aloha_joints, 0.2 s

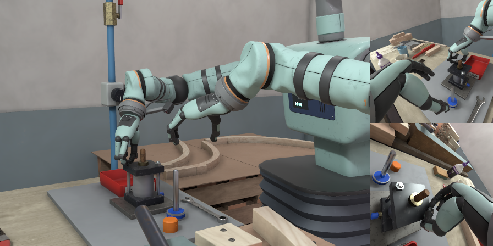R joints 72 44 -55 96 90 -72 30, 549 -45 109, 0 0 -100, 60 80 0, 4, tips 15 26 90, 16 48 91, 6 37 60. L joints 54 76 -36 130 91 -61 85, 449 130 200, -11 -56 -82, -98 20 0, 60, tips 12 -3 105, 20 -75 105, 6 -76 105. Torso joints 223. Base. Camera 705 865 346, -30 -94 -15, -95 31 0
[0.946, 1.320, -0.632, 2.269, 1.588, -1.059, 1.487, 0.75, 0.012, -0.003, 0.105, 0.020, -0.075, 0.105, 0.006, -0.076, 0.105, 1.263, 0.771, -0.961, 1.668, 1.577, -1.265, 0.519, 0.04, 0.015, 0.026, 0.090, 0.016, 0.048, 0.091, 0.006, 0.037, 0.060, 0.223, 0.000, 0.000, 0.000]

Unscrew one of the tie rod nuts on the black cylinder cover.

[0.948, 1.322, -0.630, 2.269, 1.592, -1.059, 1.486, 0.75, 0.012, -0.002, 0.105, 0.020, -0.075, 0.105, 0.006, -0.076, 0.105, 1.269, 0.722, -0.909, 1.510, 1.880, -1.330, 0.001, 0.00, 0.016, 0.035, 0.086, 0.017, 0.040, 0.087, 0.006, 0.037, 0.058, 0.222, 0.000, 0.000, 0.000]
